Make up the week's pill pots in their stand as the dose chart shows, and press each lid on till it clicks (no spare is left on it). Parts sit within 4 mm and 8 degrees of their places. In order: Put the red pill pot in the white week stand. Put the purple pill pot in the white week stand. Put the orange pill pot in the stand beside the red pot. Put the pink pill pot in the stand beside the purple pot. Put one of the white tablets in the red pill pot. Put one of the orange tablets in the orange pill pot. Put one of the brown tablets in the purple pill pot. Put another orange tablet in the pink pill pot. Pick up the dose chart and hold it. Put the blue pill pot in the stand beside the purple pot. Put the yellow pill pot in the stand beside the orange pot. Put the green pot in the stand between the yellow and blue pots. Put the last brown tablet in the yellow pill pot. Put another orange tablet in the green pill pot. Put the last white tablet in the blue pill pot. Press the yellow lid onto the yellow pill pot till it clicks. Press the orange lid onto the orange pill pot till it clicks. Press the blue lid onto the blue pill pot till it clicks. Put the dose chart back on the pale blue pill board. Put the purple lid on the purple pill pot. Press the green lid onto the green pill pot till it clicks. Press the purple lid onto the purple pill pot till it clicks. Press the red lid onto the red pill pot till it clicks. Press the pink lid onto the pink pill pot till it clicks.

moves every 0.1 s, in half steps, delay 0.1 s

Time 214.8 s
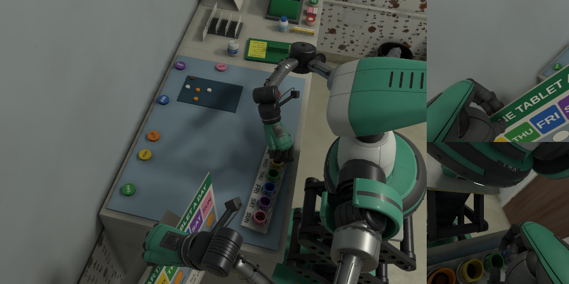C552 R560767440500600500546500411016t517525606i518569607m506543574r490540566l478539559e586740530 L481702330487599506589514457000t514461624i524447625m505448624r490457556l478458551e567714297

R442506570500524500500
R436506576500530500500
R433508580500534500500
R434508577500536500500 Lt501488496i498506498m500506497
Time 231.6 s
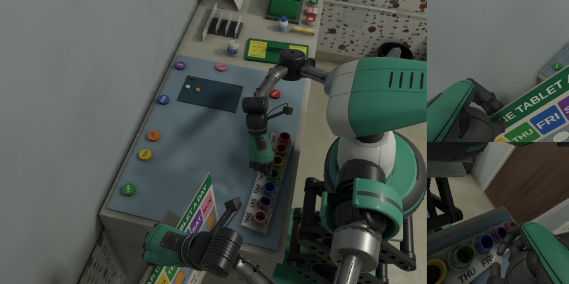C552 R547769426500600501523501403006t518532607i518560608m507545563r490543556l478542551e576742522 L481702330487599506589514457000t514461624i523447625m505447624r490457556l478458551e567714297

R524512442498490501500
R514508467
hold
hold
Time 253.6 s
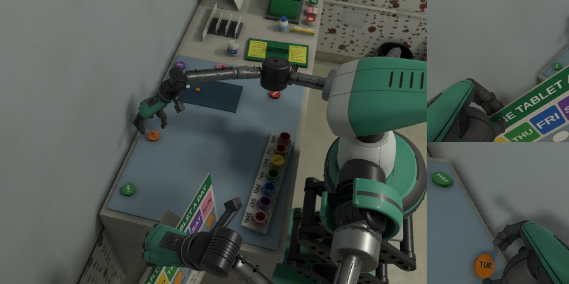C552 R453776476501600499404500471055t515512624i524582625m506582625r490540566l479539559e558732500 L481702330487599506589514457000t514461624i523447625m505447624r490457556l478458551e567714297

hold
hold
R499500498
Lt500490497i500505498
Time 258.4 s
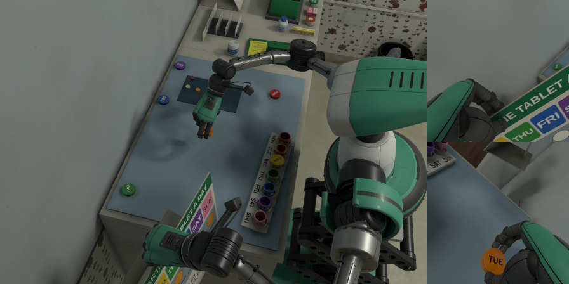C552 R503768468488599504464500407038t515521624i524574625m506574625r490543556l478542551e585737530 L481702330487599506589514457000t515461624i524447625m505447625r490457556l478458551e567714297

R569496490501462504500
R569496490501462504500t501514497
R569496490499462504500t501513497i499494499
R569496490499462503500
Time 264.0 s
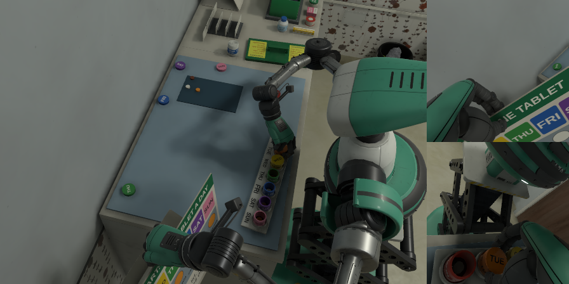C552 R566779458500600500561500420036t515522624i524573625m506573625r490543556l478541551e601741537 L481702330487599506589514457000t515461624i524447625m506447625r490457556l478458551e567714297

R501494502t501507499i500497500m500497499
R500494500t500499500i500501500m500500499
Rt500499500m500501500
Rt500499500i500501500m500501500
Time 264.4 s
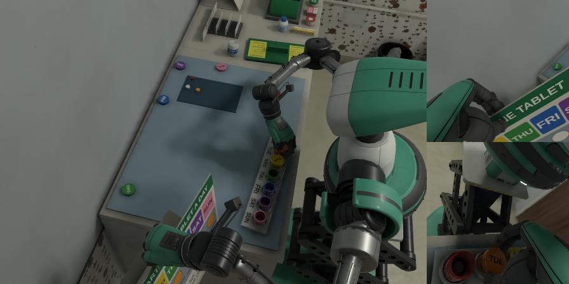C552 R566778458500600500560500420039t515520624i525574625m506574625r490543556l478541551e601741538 L481702330487599506589514457000t515461624i524447625m506447625r490457556l478458551e567714297

Rt500498500i500502500m500502500
Rt500494500i500506500m500506500r500499501l500499501
Rr500499502l501498503
Ri499502500m500502500r500498506l500499504
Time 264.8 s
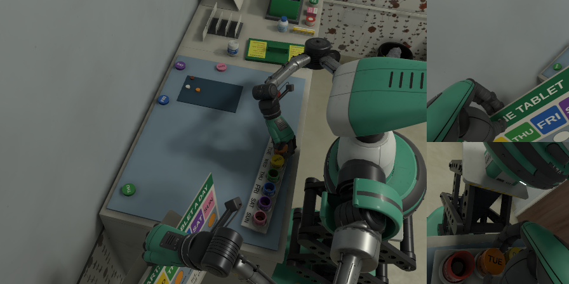C552 R566778458500600500560500420045t515517624i525577625m506577625r490543556l478541551e601741537 L481702330487599506589514457000t515461624i524447625m506447625r490457556l478458551e567714297

Rt500499500r500499504l501499503
Rr500498504l501499505
R503494501r500498503
R503474501r500499503l500500503
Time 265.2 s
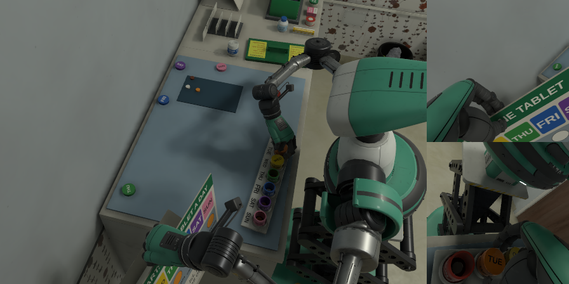C552 R566778458500600500560500420051t515514624i524579625m506579625r490540561l479539556e601741537 L481702330487599506589514457000t515461624i524447625m506447625r490457556l478458551e567714297

R501454502r500500502
R500444500l500500501
R500446500r500501501e489478500
R502466499m501500500r500501501
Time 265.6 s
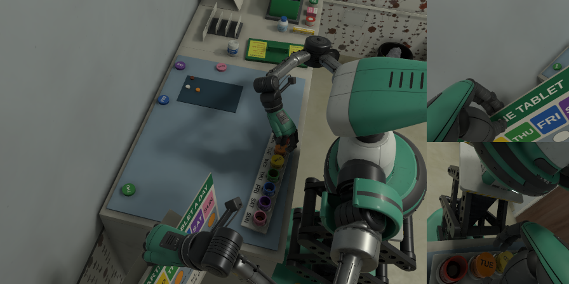C552 R566770458500600500560500420051t515514624i524579625m506579625r490539565l478539559e600739538 L481702330487599506589514457000t515461624i524447625m506447625r490457556l478458551e567714297

R502486499r500501501
hold
hold
hold
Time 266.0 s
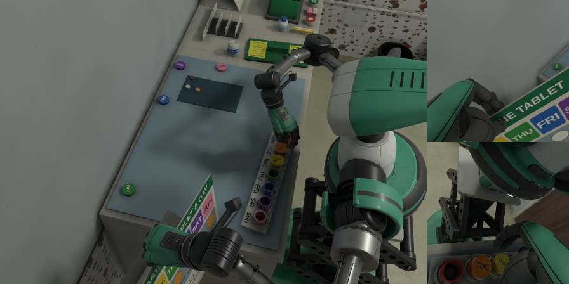C552 R566765458500600500560500420051t515514624i524579625m507579625r490540566l479539559e599737537 L481702330487599506589514457000t515461624i524447625m506447625r490457556l478458551e567714297

hold
L502494499
R501498502e496506501 Le494502502
Re492512503 Le491508505
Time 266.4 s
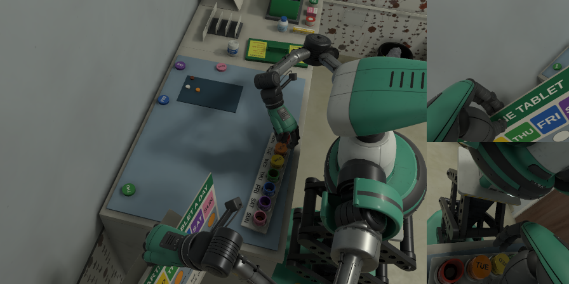C552 R566765458500600500560500420051t515514624i524579625m507579625r490540566l479539559e599737537 L481702330487599506589514457000t515461624i524447625m506447625r490457556l478458551e567714297

R500498500e488520502 L501496502e484516508
R500496500e484524504 Le478518510
Re482528502 Le475522513
Re478532504 Le471526515
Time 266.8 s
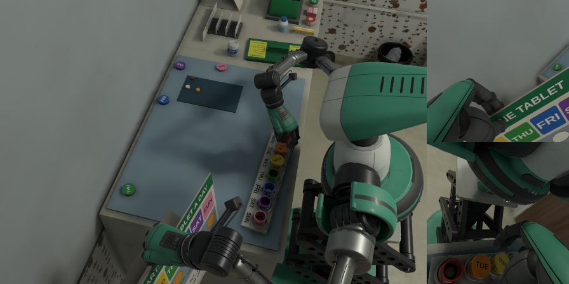C552 R566765458500600500560500420051t515514624i524579625m507579625r490540566l479539559e597740538 L481702330487599506589514457000t515461624i524447625m506447625r490457556l478458551e564717298

Re474534503 Le470526517
Re471538502 Le466528519
Re471538502 Le467526520
R500498500e468536501 Le469522520
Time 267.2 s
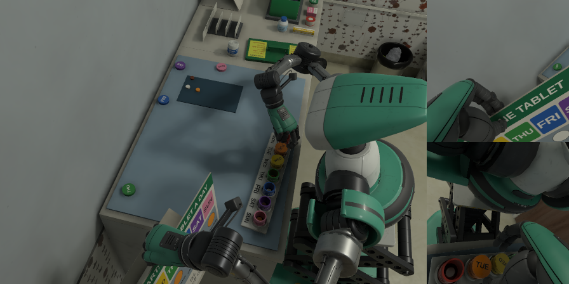C552 R566765458500600500560500420051t515514624i524579625m507579625r490540566l479539559e592748539 L481702330487599506589514457000t515461624i524447625m506447625r490457556l478458551e558723301

Re468536501 L502496499e470522522
R500500500e470530500 Le471518521
Re477526500 L500498500e477514519
R501502502e481520500 Le484510514
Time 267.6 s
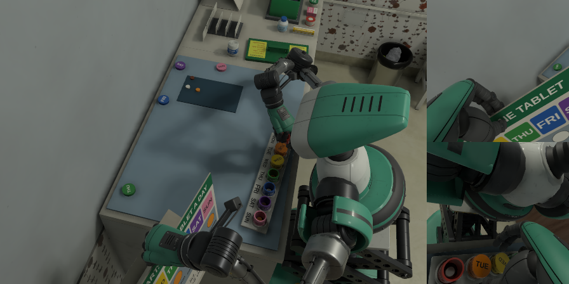C552 R566765458500600500560500420051t515514624i524579625m507579625r490540566l479539559e585755539 L481702330487599506589514457000t515461624i524447625m506447625r490457556l478458551e552728306

Re487514500 L503498501
L503500501
hold
hold
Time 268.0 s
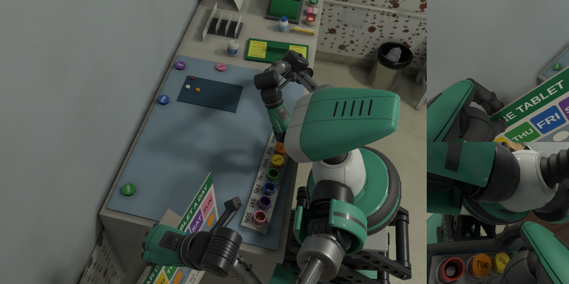C552 R566765458500600500561500420051t515514624i524579625m507579625r490540566l479539559e582758539 L481702330487599506589514457000t515461624i524447625m506447625r490457556l478458551e549729308

hold
R500502500 Lt502488496i498506498m500505498
Ri500501500m500501500
R484502510500508500500t500498500i500503500m500503500
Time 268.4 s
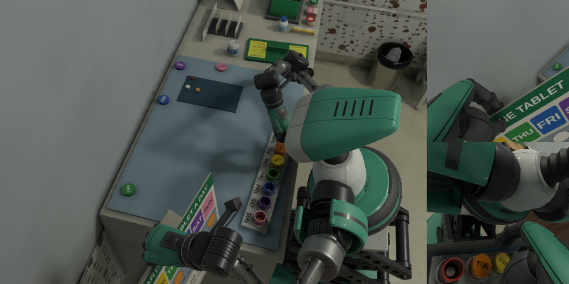C552 R566765458500600500560500420051t515514624i524579625m507579625r490540566l479539559e582758539 L481702330487599506589514457000t515461624i524447625m506447625r490457556l478458551e549729308

R460502525502522499500
R444504533502532499500
R442504534501538497500
R446504532499538498500 Lm499506497
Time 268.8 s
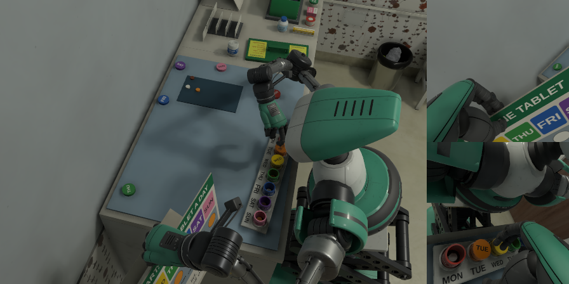C552 R557766463501600501546500411055t515512624i524582625m507582625r490540566l479539559e585758540 L481702330487599506589514457000t515461624i524447625m507447625r490457556l478458551e549729308

R449504531500538500500
R453502530502538499500
R454502527502540499500
R456502526502538499500
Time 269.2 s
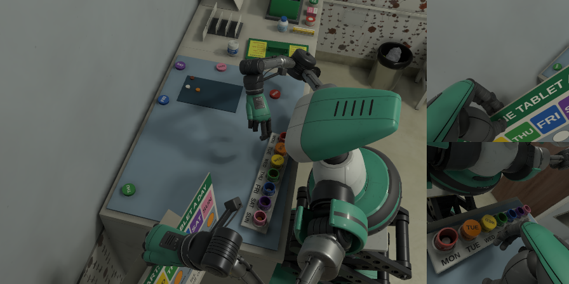C552 R548767469503600500523500403055t515512624i524582625m507582625r490540566l479539559e590758542 L481702330487599506589514457000t515461624i524447625m506447625r490457556l478458551e549729308

R458502526502538499500e519488506
R461502522500538500500e519490506
R461502522500540500500
R462504524500540500500
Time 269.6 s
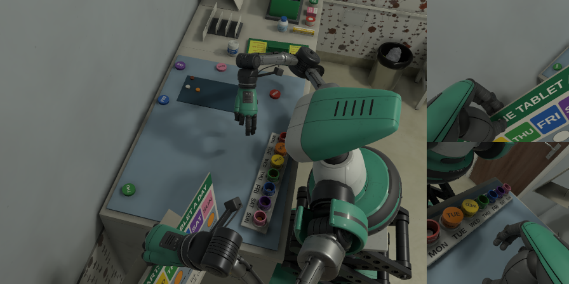C552 R539767474504600500495500400055t515512624i524582625m507582625r490540566l479539559e593757543 L481702330487599506589514457000t515461624i524447625m506447625r490457556l478458551e549729308

R464502524500538500500
R465502521499538498500
R465500521499538498500
R465502521500538500500
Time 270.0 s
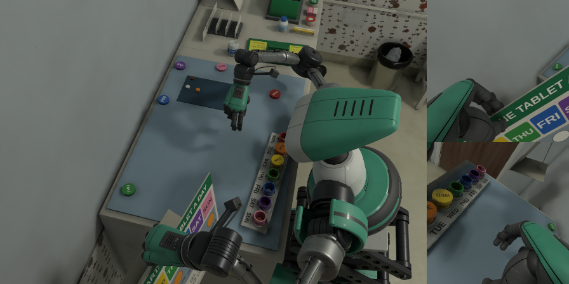C552 R531768479505600498467500406055t515512624i524582625m507582625r490540566l479539559e596757544 L481702330487599506589514457000t515461624i524447625m506447625r490457556l478458551e549729308

R465502521500538500500
R467502520500538500500
R467500520500540500500
R467500520500540500500
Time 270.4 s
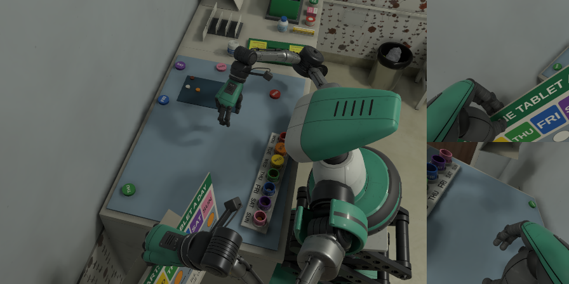C552 R523768483506600496442500419055t515512624i524582625m507582625r490540566l479539559e597757544 L481702330487599506589514457000t515461624i524447625m506447625r490457556l478458551e549729308

R467502520499538498500e503492501
R467502520499538498500
R467502520500538500500
R476500515500528500500
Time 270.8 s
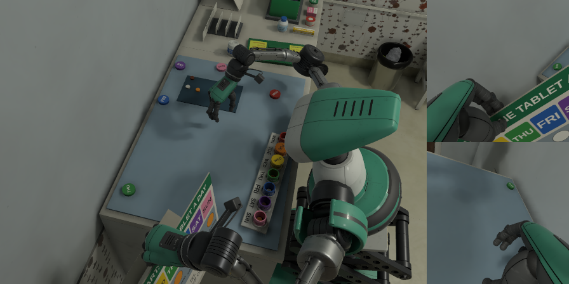C552 R516769488506600494421501439055t515512624i524582625m507582625r490540566l479539559e597755544 L481702330487599506589514457000t515461624i524447625m506447625r490457556l478458551e549729308

hold
R501500502501504502500 Lt501489496
hold
hold
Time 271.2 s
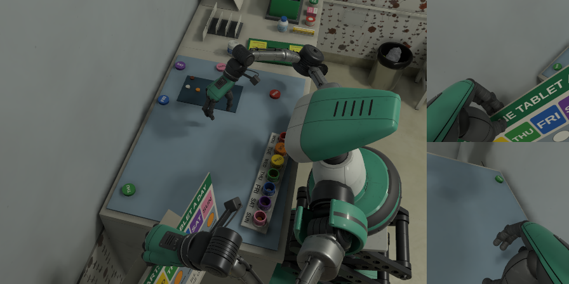C552 R513769490505600493414500450055t515512624i524582625m507582625r490540566l479539559e597755544 L481702330487599506589514457000t515461624i524447625m506447625r490457556l478458551e549729308

R498498501500502500500
R486498509498514501500
R474498516497528499500
R469500520497536499500
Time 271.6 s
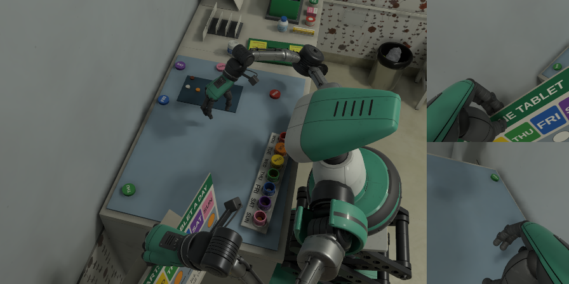C552 R511769490504600493412500453055t515512624i524582625m507582625r490540566l479539559e597755544 L481702330487599506589514457000t515461624i523447625m506447625r490457556l478458551e549729308

R469500520500538500500
R469500520500540500500
R467500520498540501500
R467502520498538501500
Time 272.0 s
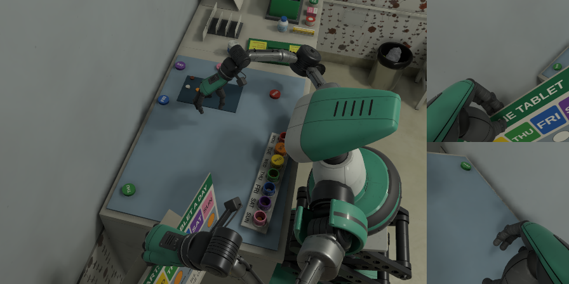C552 R504769494503599490402501479055t515512624i524582625m507582625r490540566l479539559e594755543 L481702330487599506589514457000t515461624i523447625m506447625r490457556l478458551e549729308

R467502520500538500500
R467502520500538500500
R467502520498538501500e478492491
R467502520498540501500e478490491
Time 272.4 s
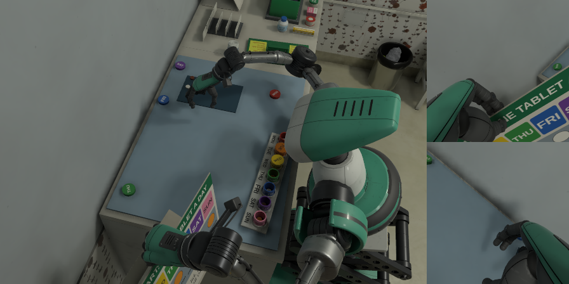C552 R496770499500599488401501510055t515512624i524582625m507582625r490540566l479539559e590755542 L481702330487599506589514457000t515461624i523447625m506447625r490457556l478458551e549729308

R465500521501540502500
R465502521501538502500
R465502521499538503500
R463502522498538501500
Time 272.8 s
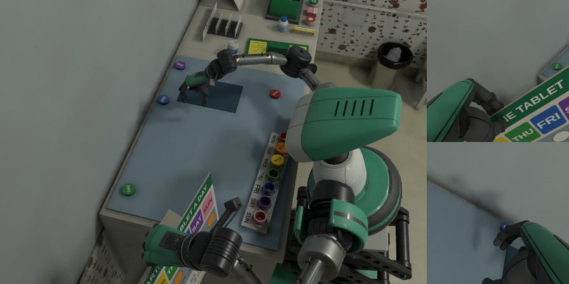C552 R489770503496599488406500535055t515512624i524582625m507582625r490540566l479539559e584753540 L481702330487599506589514457000t515461624i523447625m506447625r490457556l478458551e550729307

R464502524500538500500
R461502522501538502500
R459502523501540502500
R458500526501540502500
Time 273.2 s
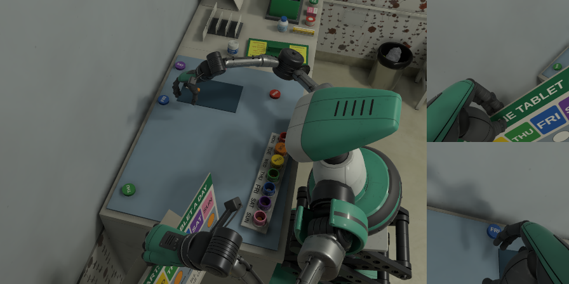C552 R481771508492599488420501560055t515512624i524582625m507582625r490540566l479539559e577753536 L481702330487599506589514457000t515461624i523447625m506447625r490457556l478458551e549729308

R458502526501538502500
R456504526499538503500e459488470
R453504528499538503500e457486464
R447506530501538502500
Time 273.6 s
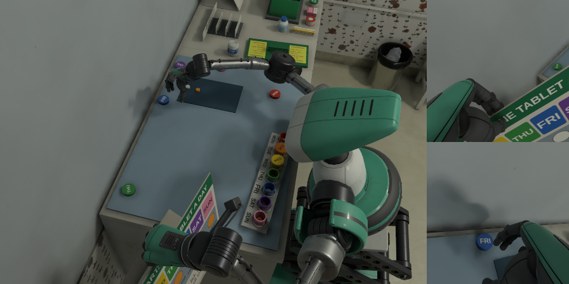C552 R470771514488599490443501582055t515512624i524582625m507582625r490540566l479539559e568751530 L481702330487599506589514457000t515461624i523447625m506447625r490457556l478458551e549729308

R445510530501538502500
R451522528501534502500
R459526523501528504500
R478520514501516502500
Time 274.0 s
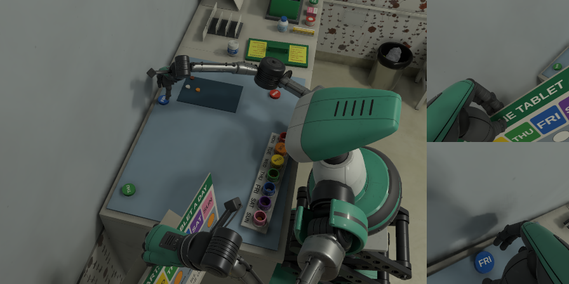C552 R461774520485599493463501593055t515512624i524582625m507582625r490540566l479539559e557750519 L481702330487599506589514457000t515461624i523447625m506447625r490457556l478458551e549729308

hold
hold
hold
R503522503503500501500
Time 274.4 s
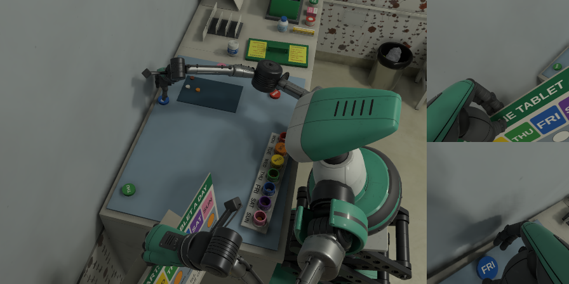C552 R458776522484599494470501595055t515512624i524582625m507582625r490540566l479539559e555750516 L481702330487599506589514457000t515461624i523447625m506447625r490457556l478458551e549729308

R506544504
R506548504501500502500
R503536501t500503500i500497500m500497500
R502522499t500506500i500492500m500492500
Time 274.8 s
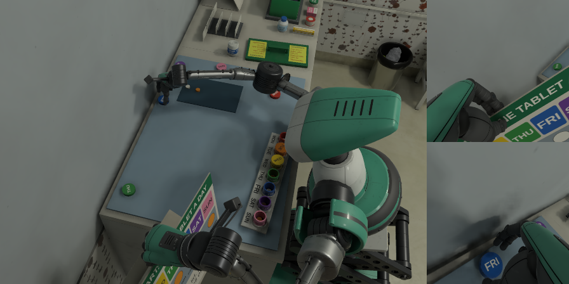C552 R458784523483598495470499595055t515512624i524582625m507582625r490540566l479539559e556754518 L481702330487599506589514457000t515461624i523447625m506447625r490457556l478458551e549729308

R502510499i500490500m500490500 L502496499
Rt500504500i500495500m500495500
Rt500504500i500497500m500497500
Rt500500499i500499500m500499500
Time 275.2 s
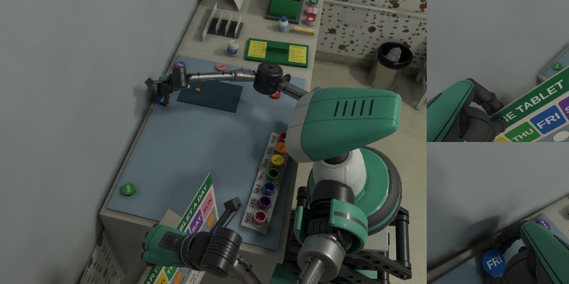C552 R458787523483598495470499595041t515517625i524573625m507573625r490540566l479539559e557756519 L481702330487599506589514457000t515461624i523447625m506447625r490457556l478458551e549729308

Rt500505499i500497499m499497499r500500499
Rt500511498i499494499m499494498r500500497l501501498
Rt501514498i499494499m500493498
Rr500500497l501501497
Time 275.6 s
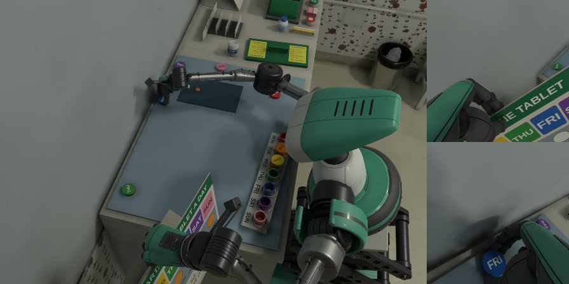C552 R458787523483598495470499595039t515519624i524572625m506572625r490540565l479539559e557756519 L481702330487599506589514457000t515461624i523447625m506447625r490457556l478458551e549729308

Rt501514498i500493499m500493499r500500497
Rl500500498
Rr500500497l500500498
Re501490502
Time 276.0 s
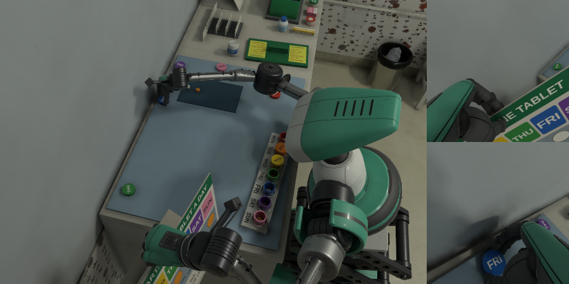C552 R458787523483598495470499595037t515519624i524571625m506572625r490540561l479540555e557755519 L481702330487599506589514457000t515461624i523447625m506447625r490457556l478458551e549729308

Rt501512498r500501497l500501498e501478504
Rt501511498i499494499m500494498l500501498e503466503 Lt500490496i499505497m500507496
Rt501510498i499495499r500501498l500501498e505462502
Rt501509499l500501498e504458501
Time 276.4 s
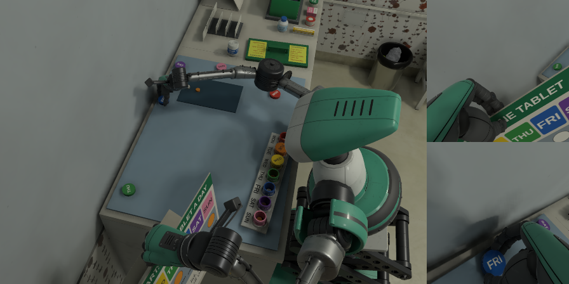C552 R458787522483598495470499595038t515519624i524571625m506572625r490541558l479541553e557752519 L481702330487599506589514457000t515461624i524447625m506447625r490457556l478458551e549729308

R502500499m500495499r499501499e504460499
Rt500511499e503462497
Re502460493
R503500501e499464492
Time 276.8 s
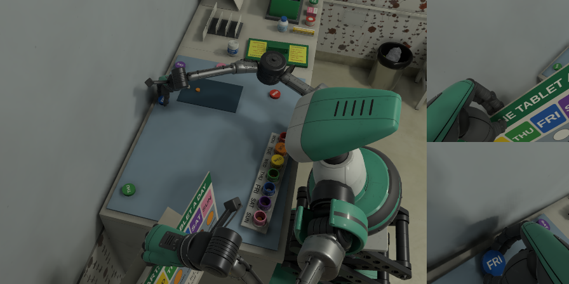C552 R458787522483598495470499595038t515519625i524571625m506572625r490542556l478542551e558743519 L481702330487599506589514457000t515461624i524447624m507447625r490457556l478458551e549729308

Re501480496
Rt500509498i499496499r500501499
R501500502t500508499m500496499
Rt500507499
